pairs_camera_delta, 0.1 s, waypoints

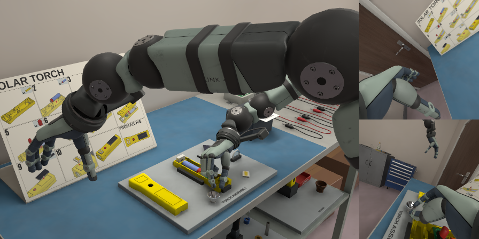R 92 157 975, 1 98 -21, -81 -12 -58, 5, tips 12 27 105, 13 52 105, 5 36 63, -8 34 55. L -187 81 660, -3 91 42, 93 19 -33, 81, tips 13 10 103, 18 -89 104, 3 -89 105, -11 -90 102. Base. Camera 602, 3 -90 -43

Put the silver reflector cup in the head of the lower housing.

R: position x=-1 y=+19 z=-7 rotation rx=-0.2 ry=+0.2 rz=-0.3 grip=-1 thumb thumb_x=+0 thumb_y=+0 thumb_z=+0 index index_x=-1 index_y=+1 index_z=+0 middle middle_x=+0 middle_y=+0 middle_z=+0 ring ring_x=+0 ring_y=-1 ring_z=+0 | L: position x=+0 y=+0 z=+0 rotation rx=+0.1 ry=+0.0 rz=+0.0 | base forward=+0 left=+0 turn_left=+0.0
